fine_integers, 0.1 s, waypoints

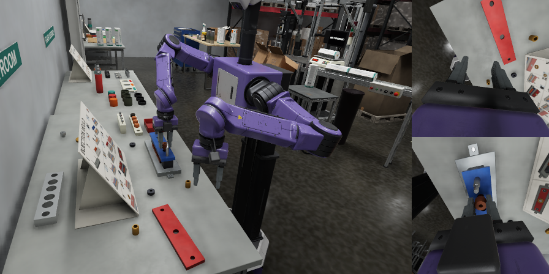R 427 74 102, 0 1 -100, 100 0 0, 27. L 401 470 179, 0 0 -100, 88 -48 0, 54. Base. Camera 677 1049 635, -37 -82 -44, -92 37 8
42691,7419,10174,-22138,-22237,-70,2739,40102,46965,17941,27015,16001,74,5380,0,0,0

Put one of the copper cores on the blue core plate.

42672,7437,9508,-22138,-22235,-74,41,40176,47001,17848,27130,15816,19,5380,-75,0,-9
